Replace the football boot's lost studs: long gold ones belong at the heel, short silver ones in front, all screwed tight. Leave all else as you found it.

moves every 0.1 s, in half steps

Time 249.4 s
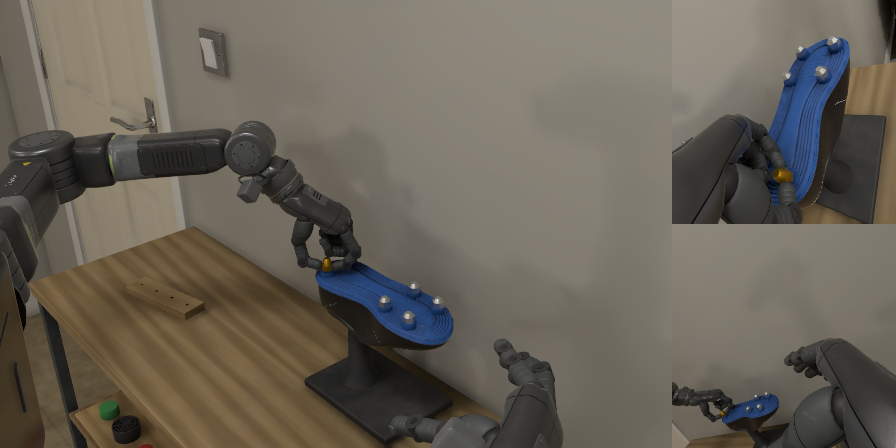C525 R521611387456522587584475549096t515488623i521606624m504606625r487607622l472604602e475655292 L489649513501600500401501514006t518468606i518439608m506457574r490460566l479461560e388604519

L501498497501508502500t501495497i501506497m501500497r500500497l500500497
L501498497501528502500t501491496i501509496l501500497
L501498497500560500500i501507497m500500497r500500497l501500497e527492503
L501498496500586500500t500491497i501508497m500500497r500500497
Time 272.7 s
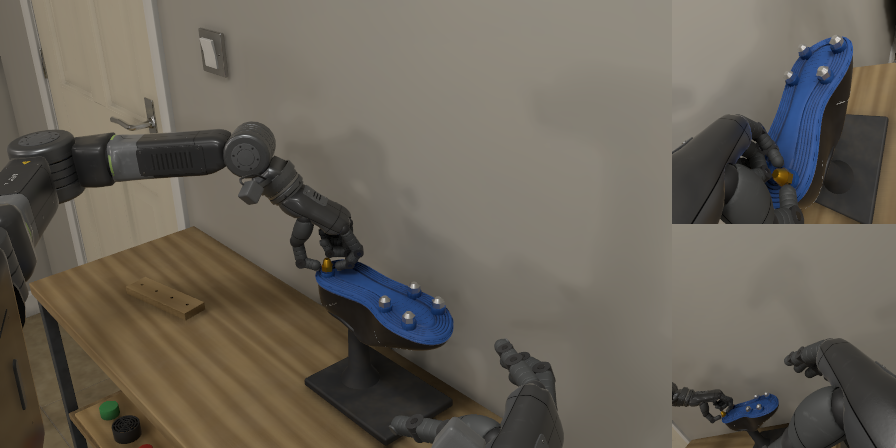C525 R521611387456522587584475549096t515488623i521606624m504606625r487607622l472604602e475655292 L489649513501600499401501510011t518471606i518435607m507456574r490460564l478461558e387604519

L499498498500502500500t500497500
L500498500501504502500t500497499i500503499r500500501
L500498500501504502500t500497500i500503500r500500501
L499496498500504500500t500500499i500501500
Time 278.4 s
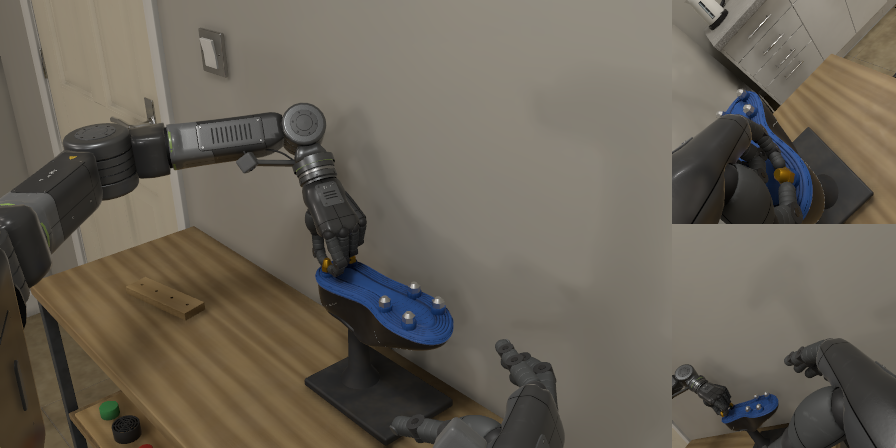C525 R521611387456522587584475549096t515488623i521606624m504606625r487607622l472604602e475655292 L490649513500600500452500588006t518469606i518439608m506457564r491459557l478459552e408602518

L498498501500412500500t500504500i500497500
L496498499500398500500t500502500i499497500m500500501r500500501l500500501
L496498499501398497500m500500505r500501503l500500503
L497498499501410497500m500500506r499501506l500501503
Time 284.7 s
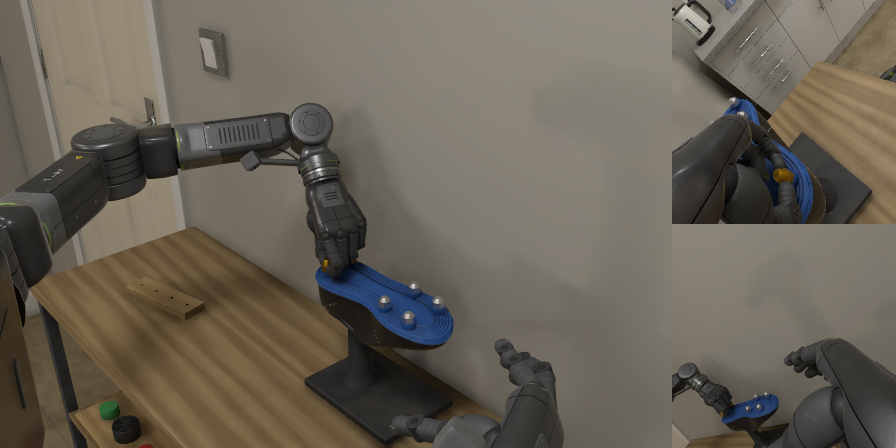C525 R521611387456522587584475549096t515488623i521606624m504606625r487607622l472604602e475655292 L490650512500600499466501594005t518468606i518441608m507456568r490459560l479460555e411602518

L499496498502496499500t500499500i501500500m500500498r500500498l500500499e496492501
L497496499502490499500t500500499i500499500m500500498r500500498
L497494499500480500500t500501500i500498500m500500498
L497494499500452500500t500503501i500497500
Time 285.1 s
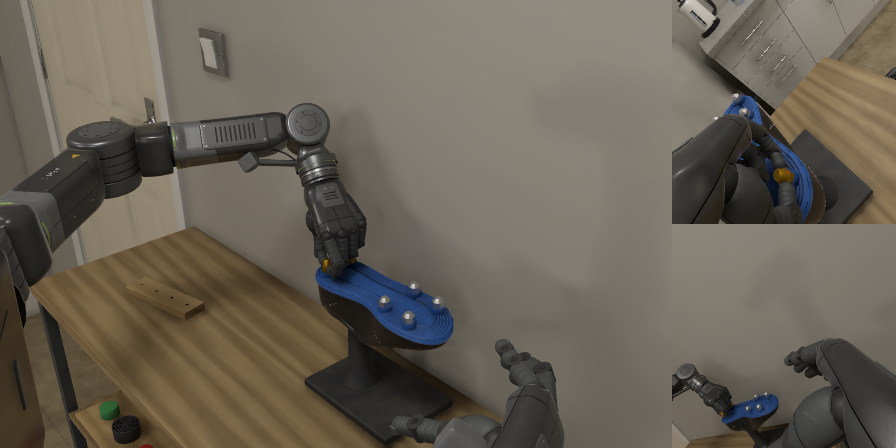C525 R521611387456522587584475549096t515488623i521606624m504606625r487607622l472604602e475655292 L489649512500600500459500591006t518469606i518439608m507456566r491459559l478460554e409601518

L498496501500420500500t500504501i500496500
L496498499500400500500t500503500
L496498499500398500500t500500499i499497500m500500503r500500502l500500502
L497498499499404498500m500500506l500500503
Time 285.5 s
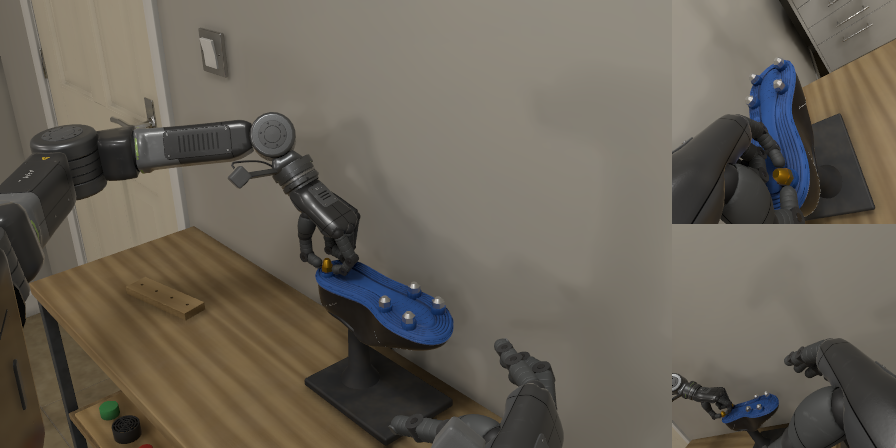C525 R521611387456522587584475549096t515488623i521606624m504606625r487607622l472604602e475655292 L489650513499600500414499552012t518472606i518435608m507456566r491459559l478460554e394602519

L499496498501416497500m500500506l500500503
L499496498499438498500m500500505r500500502l500500503
L499496498499468498500
L499498498r499500502
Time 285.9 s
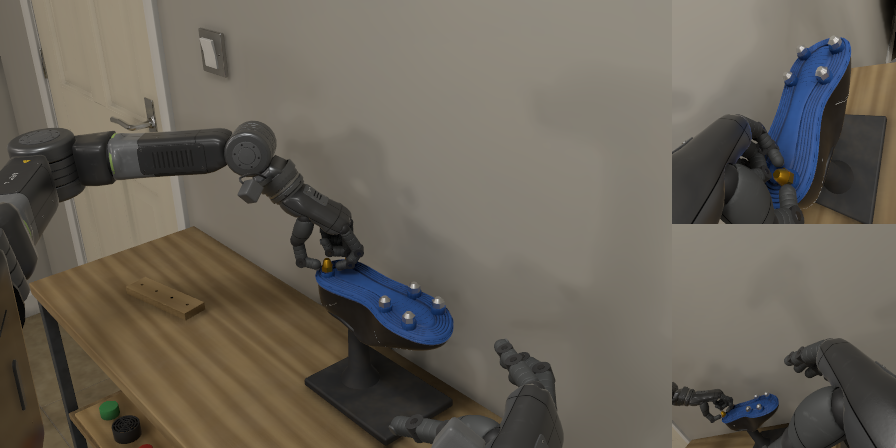C525 R521611387456522587584475549096t515488623i521606624m504606625r487607622l472604602e475655292 L489649513501600499401501511011t518471606i518434608m507456573r491459562l478460558e387603519

Lr499500502l501500501
Lm500500501
Lt500498501i500503500r500501503l501501501
L499498498501502502500t500495501i501505500
L499498498501504502500t500499500i500501499
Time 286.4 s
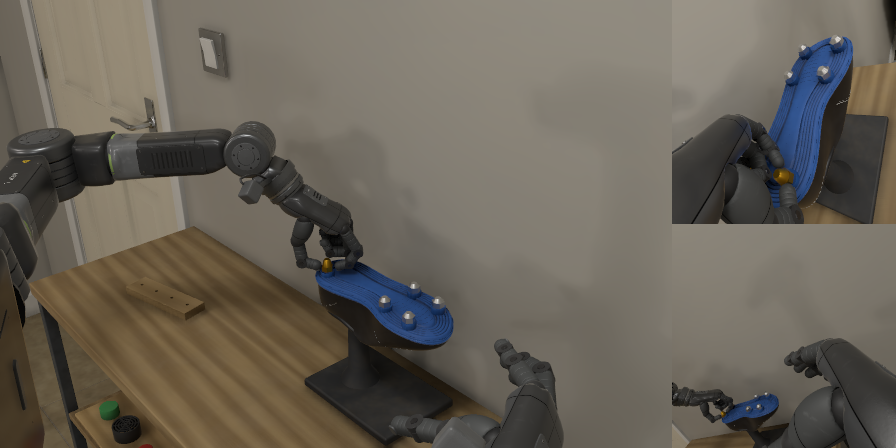C525 R521611387456522587584475549096t515488623i521606624m504606625r487607622l472604602e475655292 L489649513500600500401500511008t518469607i518437608m507456574r490460565l479461559e387603519

L499498498500504500500t500497498i501503498m500500499r500500499l500500499
L501500496500506500500t500494497i501505497m500500497r500500497l500500497
L501498497500506500500t500491496i501508496l501500497
L501498497500512500500i501506498m500500497r500500497
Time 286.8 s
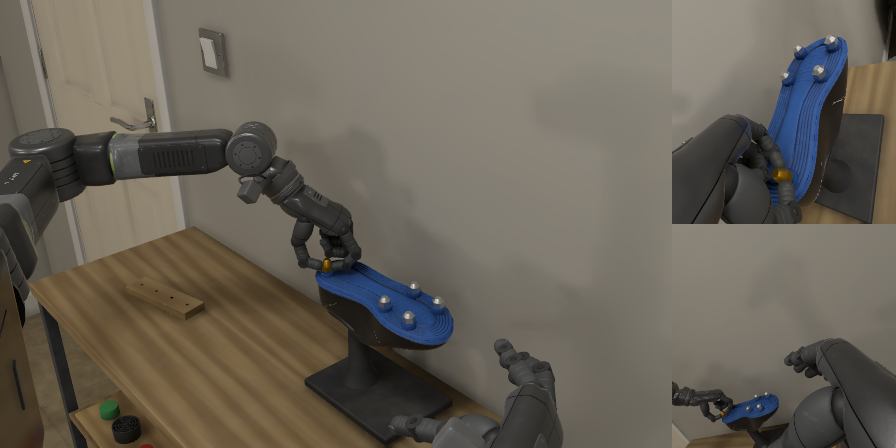C525 R521611387456522587584475549096t515488623i521606624m504606625r487607622l472604602e475655292 L489650513500600500401500514004t518467605i519440606m507456572r490460563l479461557e388603519

L501498497500538500500t501492497i501507498m500500497r500500497l501499498
L503498497500570500500i501507497m500500497l501500498e533492503
L503498497500592500500t501492496i501508497m500500497r500500497l500500498
L502500495502606499500m500500497r500499497l500500498
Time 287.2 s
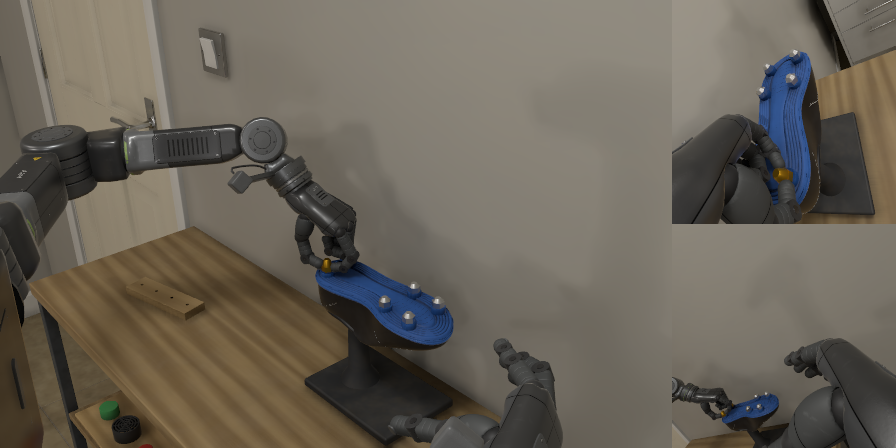C525 R521611387456522587584475549096t515488623i521606624m504606625r487607622l472604602e474655292 L489649513500600500415500552003t518466606i518440607m507456568r490460560l479461555e394602519

L502500495500606500500t500493496i501507497m500500497l500500498e589492494
L502498493500592500500t500493497i501506497m500500497r500499498l500499498
L501498496500566500500t500494498i501505498m500500497r500499498
L501498496500534500500i501504498m500499498l500499499
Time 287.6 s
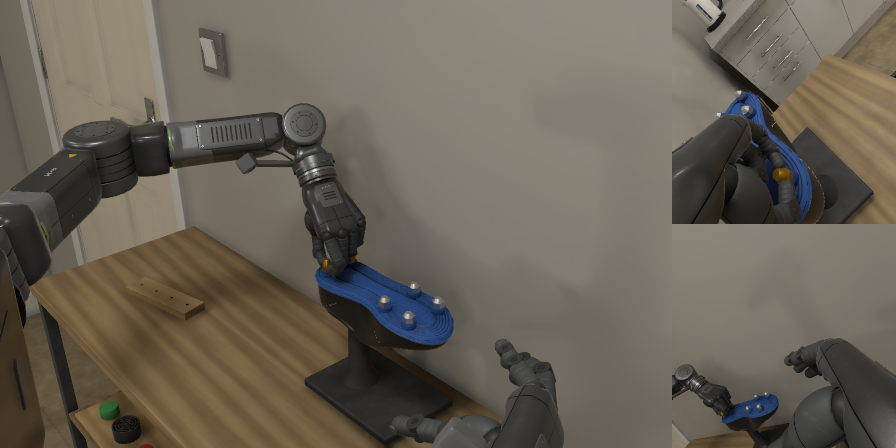C525 R521611387456522587584475549096t515488623i521606624m504606625r487607622l472604602e475655292 L489649512500600500461501592004t518467606i518440607m507456565r490459557l478460552e409601518

Lt500495498m500499498r500499499l500499499
Lt499495498r500499499
Li500503499l500499499
Lt499496499
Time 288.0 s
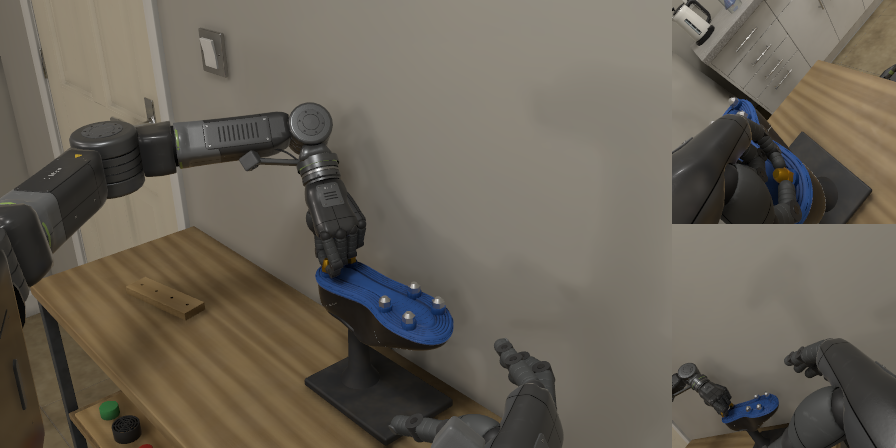C525 R521611387456522587584475549096t515488623i521606624m504606625r487607622l472604602e475655292 L489649512500600499466501594004t518467606i518440607m507455563r490458556l478459551e411601518

L501498496500498500500t500499500i500501500
L501498496500494500500t501500500i500499500l500501501
L499496498500486500500t500501500r500500501
L499494498500474500500t500502500i500498500
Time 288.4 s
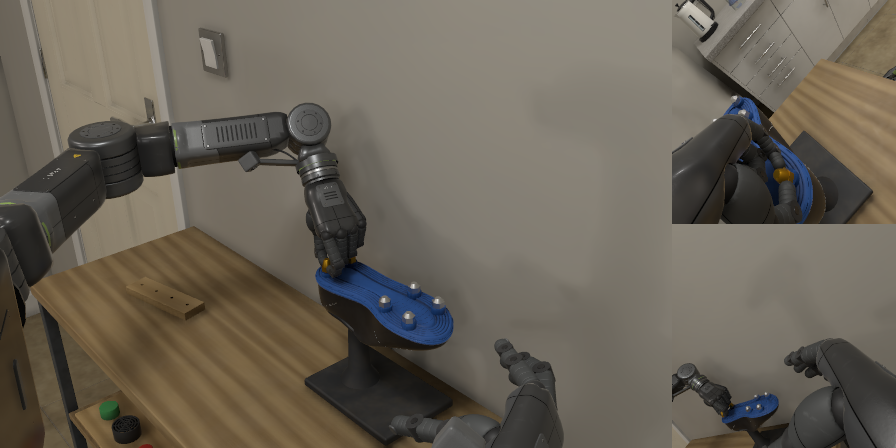C525 R521611387456522587584475549096t515488623i521606624m504606625r487607622l472604602e475655292 L490649512500600499462501592005t518468606i518439607m507455563r490458556l478459552e410601518

L497496499501444502500t500503500i500497500
L497498499503412501500t500503500i500497500
L496498499502398499500t500503500
L496498499499398498500t500501500
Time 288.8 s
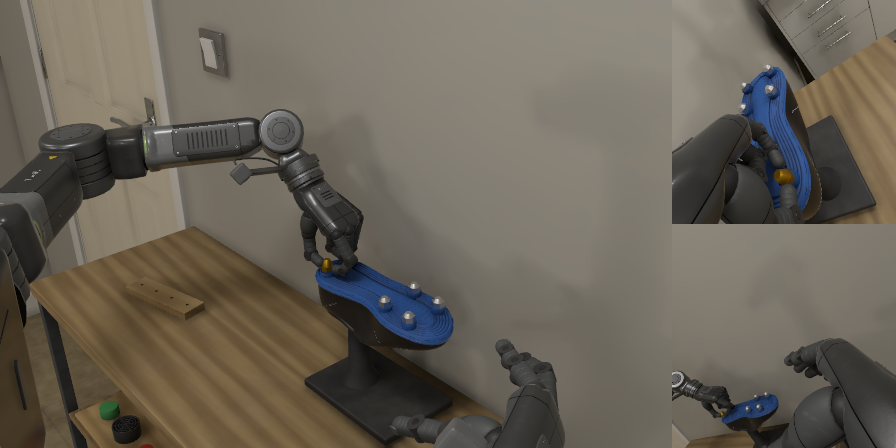C525 R521611387456522587584475549096t515488623i521606624m504606625r487607622l472604602e475655292 L489650513499600500421499562011t518471606i518436607m507455563r490458557l478459552e397602519

L497498499499408498500m500500502r500501501
L497498499499422498500i500499500m500501506r500501502l500500503
L499496498499448498500r500502506l501501503
Lt499500500m500500506
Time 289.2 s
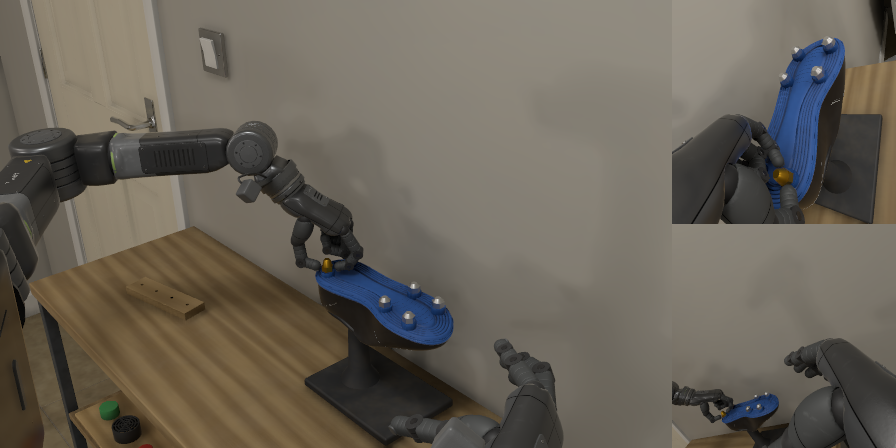C525 R521611387456522587584475549096t515488623i521606624m504606625r487607622l472604602e475655292 L489649513500600500401500513011t518471606i518435607m507456567r490459559l478460554e388603519

L501498497500494500500i499499501m499500506l501502503
Lr500500502l501501503
Lm500500503r500500502l501501503
Lt500496500i500504500m500500502r500500503l500500503
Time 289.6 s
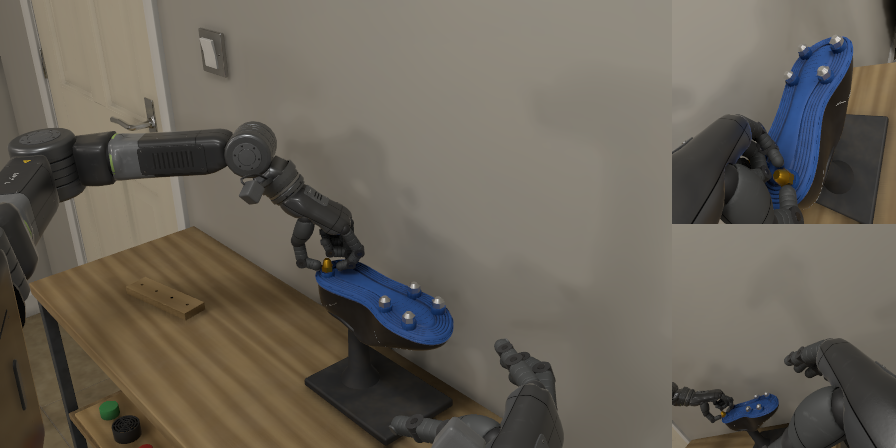C525 R521611387456522587584475549096t515488623i521606624m504606625r487607622l472604602e475655292 L489649513500600500401500511011t517471606i517434608m506456573r491460564l479461558e388603519

L497498499500502500500t500498499i500502499m500500501
L497498499500504500500t501500500
L499498498500504500500t500501500i500501500
L499498498500506500500t501497499i501505499m500500499r500499499l500499499
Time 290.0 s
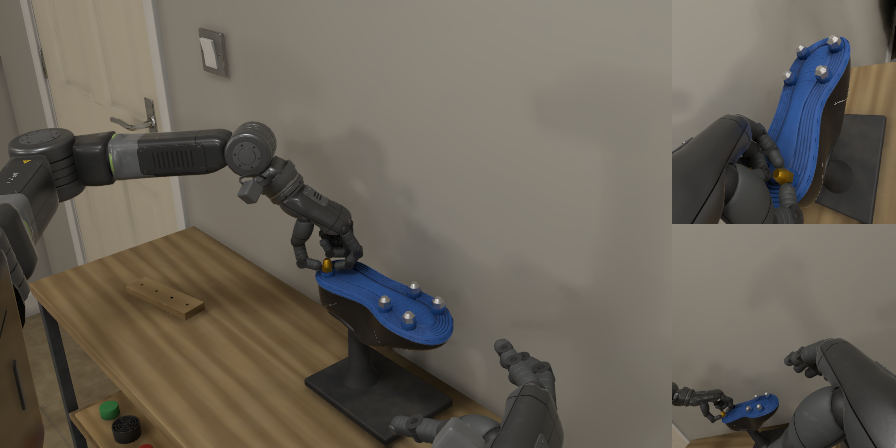C525 R521611387456522587584475549096t515488623i521606624m504606625r487607622l472604602e475655292 L489650513500600499401500512009t518470606i518436607m506457574r490460566l479461560e388603519

L499498498500508500500t500493497i501508497m500500497r500500497l501500497
L499498498500518500500t500498500i500502500m500500501r499500500l501500500
Re500500500 L501498496500548500500i500501500m500500501l500500501e522490501
L501498496502576499500t500496499i501504499m500500499r500499499l500499500
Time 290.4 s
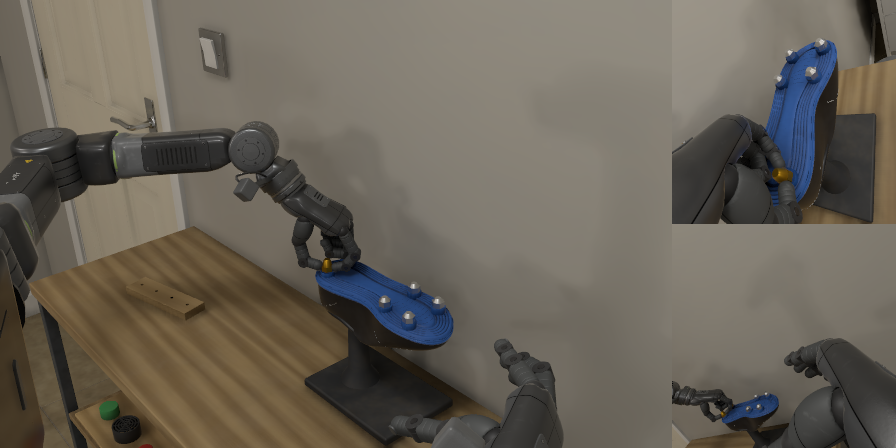C525 R521611387456522587584475549096t515488623i521606624m504606625r487607622l472604602e475655292 L489650513500600499404500528005t518468606i518439608m506457574r490460565l479461559e389603519

L503496497502596499500t501493497i502508496m500500497r500500497l500500497
L502498495500608500500m500500497r500500497l501500497
L502496495500602500500t500493497i501508496m500500497r500500497l501499498
L501496496499586498500t500494497i500507497m500500497r500500497l501499498
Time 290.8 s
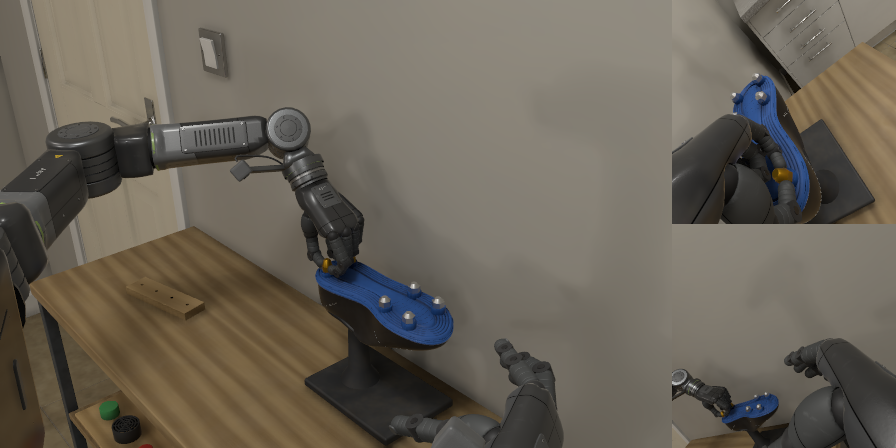C525 R521611387456522587584475549096t515488623i521606624m504606625r487607622l472604602e475655292 L489650513500600500443500582004t518467606i519440607m506457570r490460562l479461556e404601519

L501496496499556498500t500494498i500506498m500500497l500500498
Lt500495498i501505498m500500497r500500497l500500498
Lt500496498i501504498m500500497l500500498
Lt500497499i501502499r500499498l500499498
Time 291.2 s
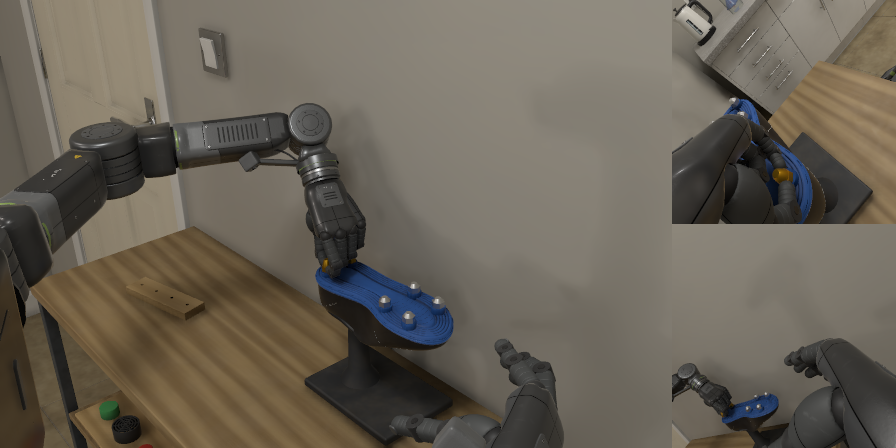C525 R521611387456522587584475549096t515488623i521606624m504606625r487607622l472604602e475655292 L489650512501600499466501594004t518467606i518441608m506457566r490460559l479460553e411602518

Lt500498499i500502499m500499499r500498499l500499499
Lt500499499i500501499r500499500
L499498496503498501500t500499500i500501500m500500501r500501501l500500501
L499498496503494501500t500501500i500499500l500501501
L499494498500484500500t500502500i500499500
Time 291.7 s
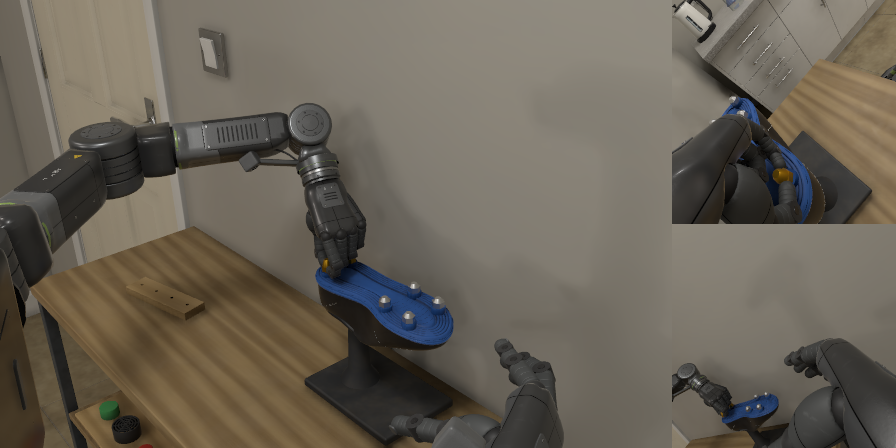C525 R521611387456522587584475549096t515488623i521606624m504606625r487607622l472604602e475655292 L489650512500600500464500593005t518468607i518440608m506456566r490460559l478460553e410601518

L499494498500466500500t500503501i500498500e464492506
L497496499500434500500t500503501i500497500
L496498499500406500500t500503500i500496500
L494498502500396500500t500502499
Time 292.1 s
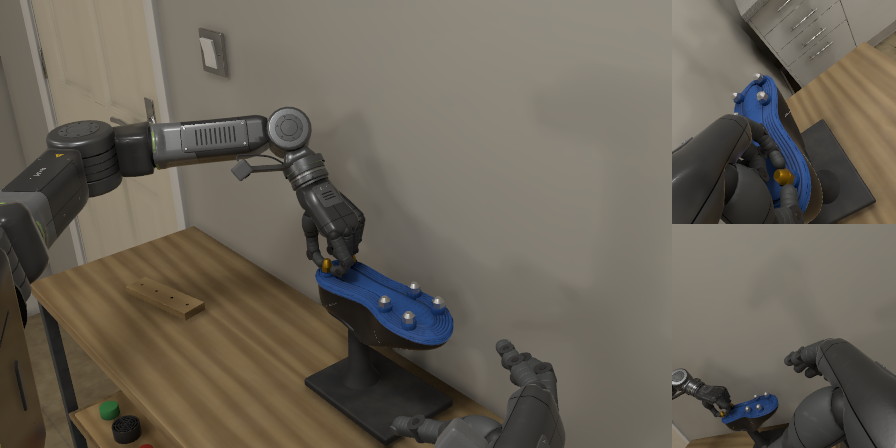C525 R521611387456522587584475549096t515488623i521606624m504606625r487607622l472604602e475655292 L489650513499600500430500571010t518471607i518437608m506456566r490460559l478460553e399601519

L496498501499400498500t499500499i499498500m500500503r500500502l501500502
L499498498501414497500m500500505r500500503l501501503
L499496496499430498500m500500506r500500504l501502503
L501494497499456498500m500500505r500499503l500501503
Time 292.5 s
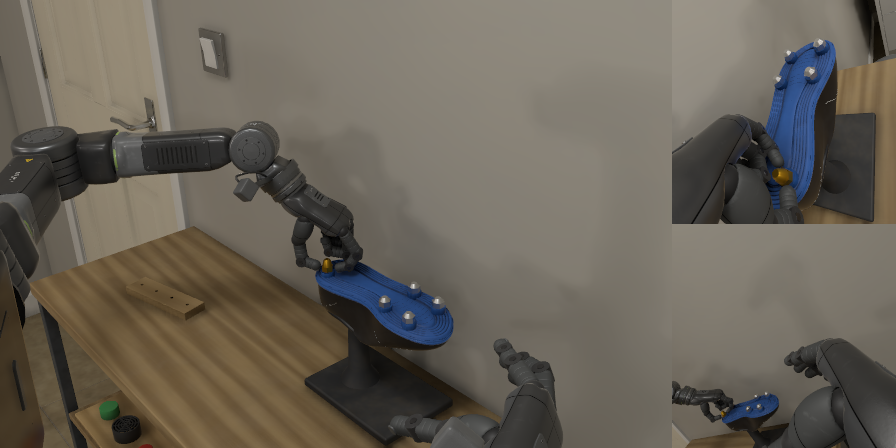C525 R521611387456522587584475549096t515488623i521606624m504606625r487607622l472604602e475655292 L489650513500600500402500518011t517472606i517435608m506457571r490460562l479461556e388603519

L499496498r500499503
Lm500500502r500500502
Lr500500502l500500501
Ll500500501
Lt500495500i500505500l500499502
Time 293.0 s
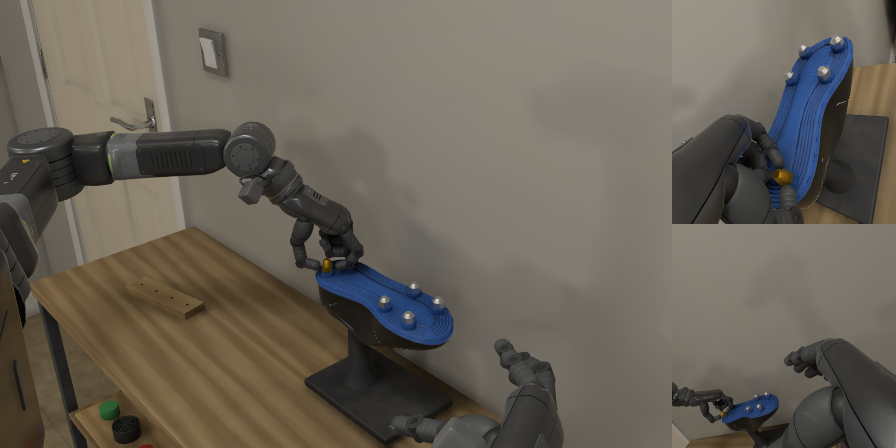C525 R521611387456522587584475549096t515488623i521606624m504606625r487607622l472604602e475655292 L489649513501600500401501510011t517472606i517435608m506457574r490460565l478462558e387603519

L499498498501502502500t500497499i500503499l500499501
L499500498501504502500t500498500i500502500
L501498497500506500500t500501499i500502499
L501498497500508500500t501497499i501505498m500500498r500500499l501500499
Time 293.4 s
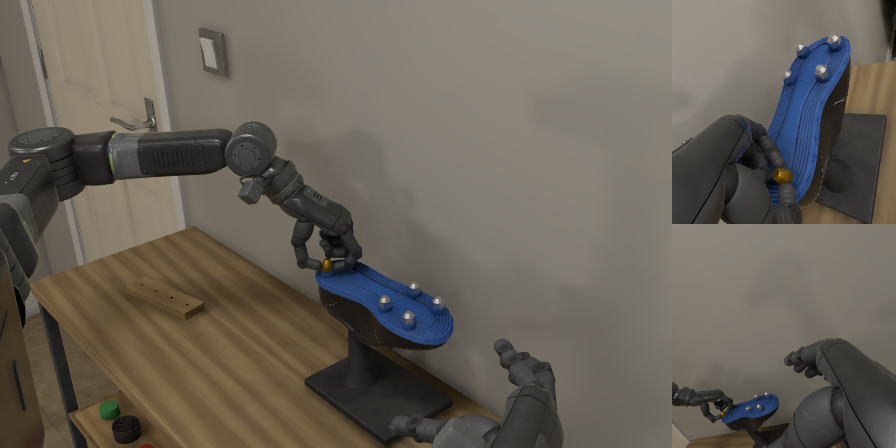C525 R521611387456522587584475549096t515488623i521606624m504606625r487607622l472604602e475655292 L489650513500600500401500512007t517469606i518438608m506457574r490459566l478461559e388603519

L499498498500508500500t501493497i502508496m500500497r500500497l501500497
L499498498500526500500t501492497i502508496m500500497
L501498497500556500500t500492497i501508497m500500497r500500497
L501498496500580500500m500500497r500500497l501500498e544492503
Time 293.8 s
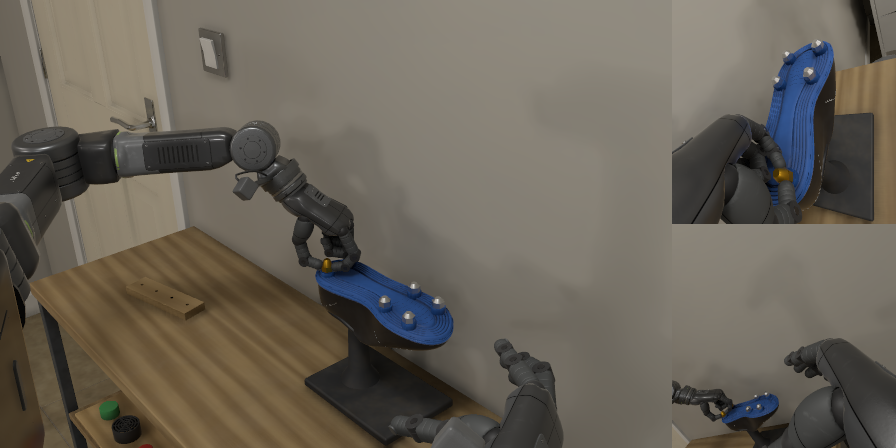C525 R521611387456522587584475549096t515488623i521606624m504606625r487607622l472604602e475655292 L489650513500600500405500532004t518467606i519440607m506457571r491460563l479461557e390603519

L501498496500596500500m500500497l501500498
L501498496502606499500t501493497m500500497r499500497l500500498
L501498496499600498500t501495497i501506497m500500497r499500497l500500498e587490492
L501498496499582498500t501496498i501505498m500500497l500500498
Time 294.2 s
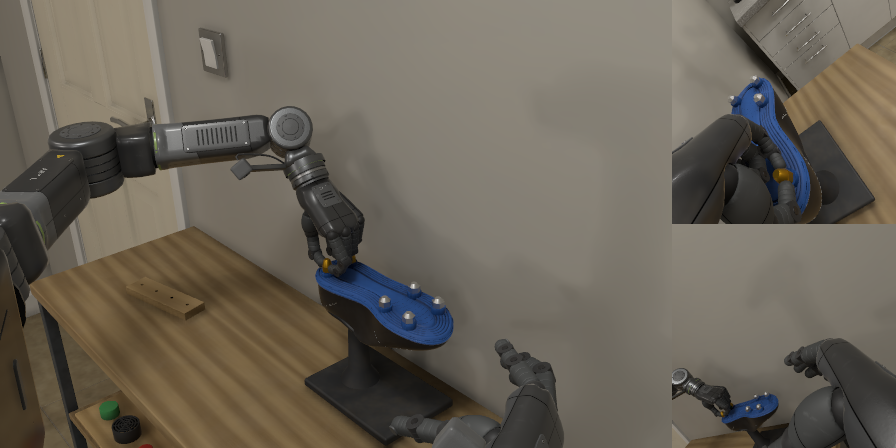C525 R521611387456522587584475549096t515488623i521606624m504606625r487607622l472604602e475655292 L489650512500600499446501584004t518467606i518441607m506457567r490460559l479461554e405601519

L501498496500550500500t500497498i501503498m500500497r500499498l500499498
Lt500498499i501503499m500499498
L499498496502504499500t499499499i500502499m500499500r500498499
Lm500499502r500499501l500499501
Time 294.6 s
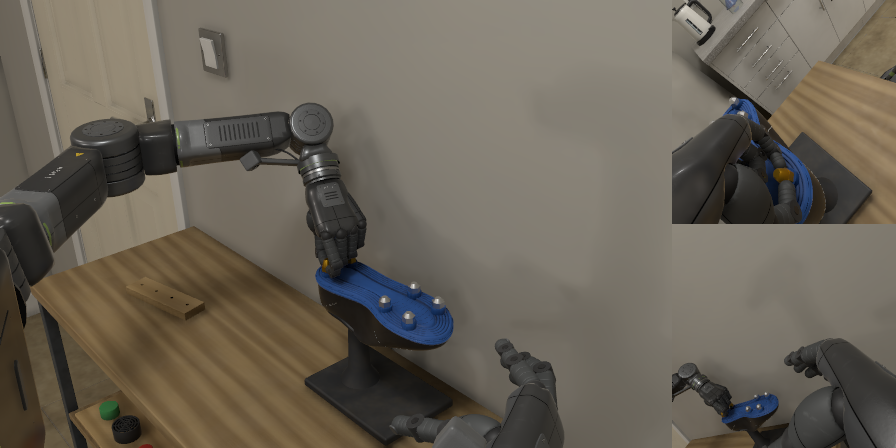C525 R521611387456522587584475549096t515488623i521606624m504606625r487607622l472604602e475655292 L490650512500600499466501594004t518467606i519440608m506456564r490459558l479460552e411600517

Ll500500501
Lt500499500i500501500m500500501
L499498498500496500500t501500500i501500500m500500499r500500499l500500499
L499498498500490500500t500501500i500499500l500500499
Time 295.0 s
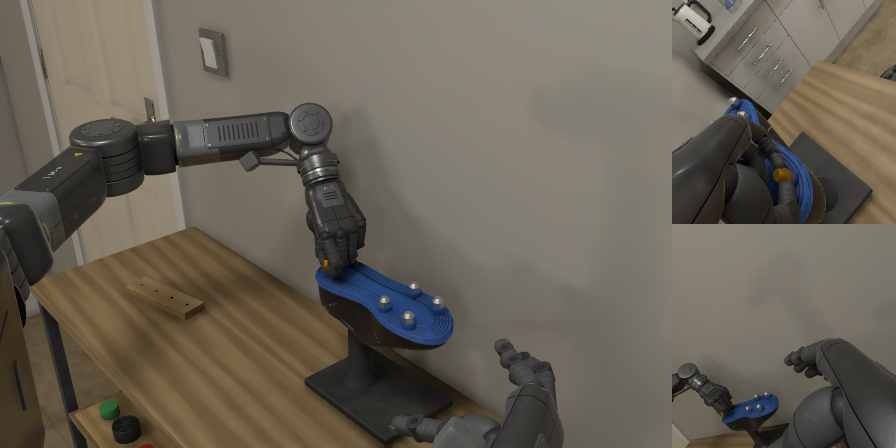C525 R521611387456522587584475549096t515488623i521606624m504606625r487607622l472604602e475655292 L490650512500600499465501594005t518467606i518440608m506456566r490458558l478459553e411600518

L499496498500480500500t500502500i500498500
L497494499503460501500t500503500i500498500m500500499
L497496499503428501500t500503500i500497500
L496498499500404500500t500503500i500497500
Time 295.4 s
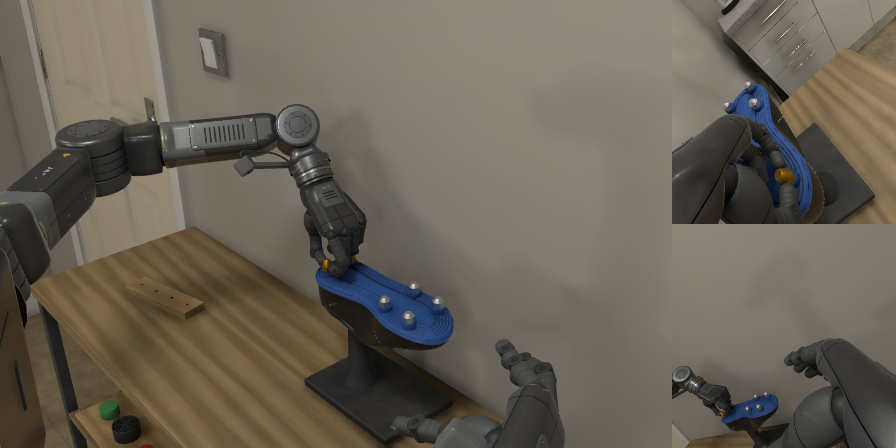C525 R521612387456522587584475549096t515488623i521606624m504606625r487607622l472604602e475655292 L490649513499600500440499580009t518470606i518438608m506456564r490458558l478459552e403601519

L496500499499398498500t499501500i499497500m500501504r500501503l501501502
L496498499499402498500m500501507r500501504l501501504
L497496499499416498500m500501507l500501503
L499496498499434498500m500500506l500500502
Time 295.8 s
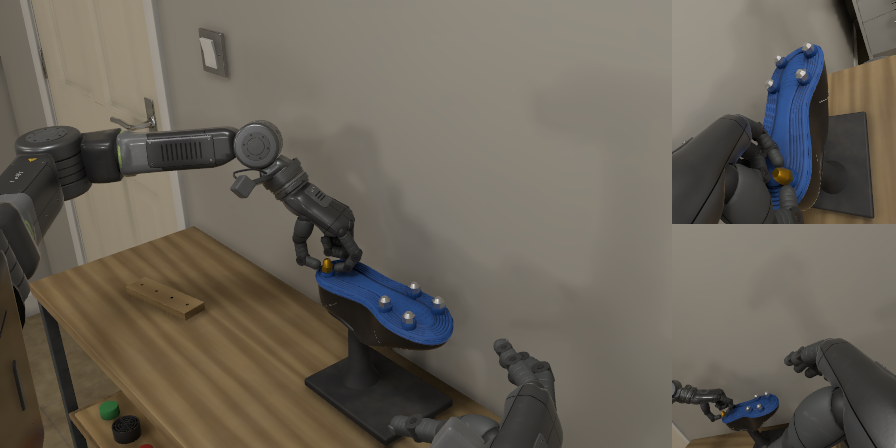C525 R521611387456522587584475549096t515488623i521606624m504606625r487607622l472604602e475655292 L489650513500600500404500527011t517472606i518435608m506457570r490459561l479461556e389603519

L501498497499462498500r500500502l500500502
hold
L499498498r500500502
Lm500500501r500500502l500500502
Lt500499500i500501500r500500503l501500502
